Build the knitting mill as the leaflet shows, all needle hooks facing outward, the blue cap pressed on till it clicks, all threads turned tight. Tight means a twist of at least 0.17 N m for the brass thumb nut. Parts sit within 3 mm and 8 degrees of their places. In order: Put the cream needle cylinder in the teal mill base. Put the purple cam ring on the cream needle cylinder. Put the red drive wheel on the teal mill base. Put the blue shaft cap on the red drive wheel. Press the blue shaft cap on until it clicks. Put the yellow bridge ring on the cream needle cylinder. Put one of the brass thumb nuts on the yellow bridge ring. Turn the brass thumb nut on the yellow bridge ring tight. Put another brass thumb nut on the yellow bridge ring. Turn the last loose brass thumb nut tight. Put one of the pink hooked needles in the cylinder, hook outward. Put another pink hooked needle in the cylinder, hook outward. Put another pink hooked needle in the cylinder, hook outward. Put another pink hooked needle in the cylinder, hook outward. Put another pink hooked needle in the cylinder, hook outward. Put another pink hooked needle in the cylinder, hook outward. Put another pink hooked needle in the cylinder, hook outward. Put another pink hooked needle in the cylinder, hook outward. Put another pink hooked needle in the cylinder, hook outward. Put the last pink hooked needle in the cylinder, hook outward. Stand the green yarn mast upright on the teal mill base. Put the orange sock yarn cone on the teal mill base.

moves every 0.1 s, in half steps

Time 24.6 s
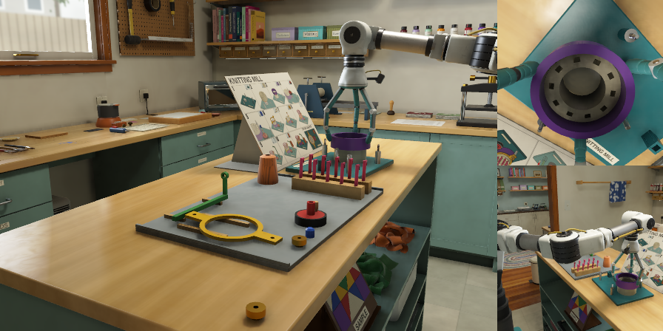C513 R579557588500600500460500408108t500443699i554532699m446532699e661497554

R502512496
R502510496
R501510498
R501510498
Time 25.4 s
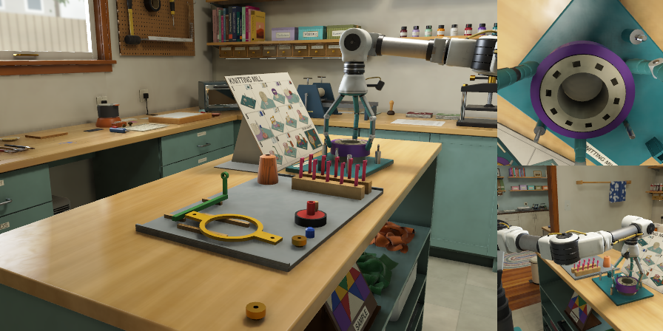C513 R579562588500600499460499408108t500443699i554532699m446532699e662498554

R502512496
R500510496
R502510496
R502510496
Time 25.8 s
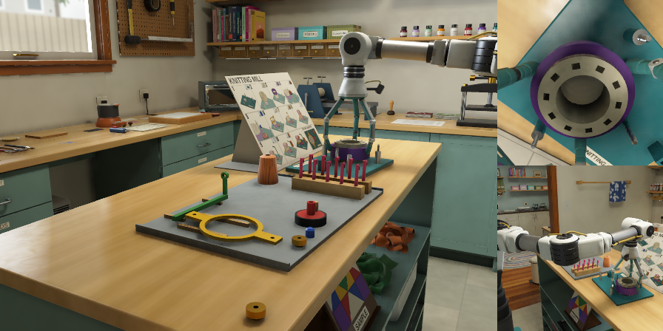C513 R579565588500600499460499408108t500443699i554532699m446532699e662499554

R502510496
R502510496
R499508497m525488499
R501504498
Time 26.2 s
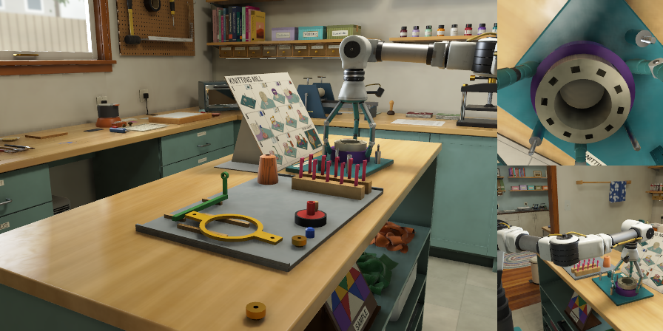C513 R579567588500600499460499408108t500443699i554532699m447532699e662499554

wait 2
R502498496t500512500i482490500m518490500
Rt500504500i494497500m506497500
Rt500499500i501500500m499500500
Rt500499500i501501500m499501500
Rt500498500i501501500m499501500
Rt500498500i502501500m498501500
Rt500493500i505502500m495502500
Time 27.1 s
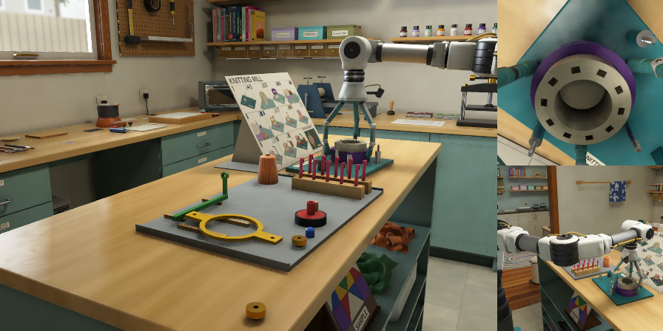C513 R579567588500600499460499408115t500440699i557534699m444534699e662499554

Rt500489500i507504500m493503500
Ri504502500m495502500
Ri501500500m499500500
R501494498t500506501i497498500m503498500
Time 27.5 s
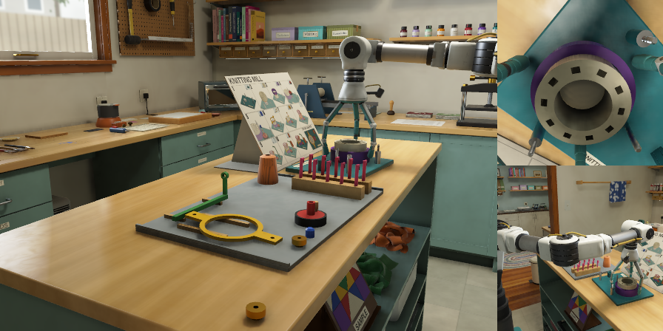C513 R579567588500600499460499408129t500430699i562536699m439536699e662499554

R501476498t500512501i493496500m508495500
R499454493500494500500t500513500i489494500m510494500
R491424473500476500500t500511500i489494500m510494500
R483406446500452500500t500503500i501500500m499500500
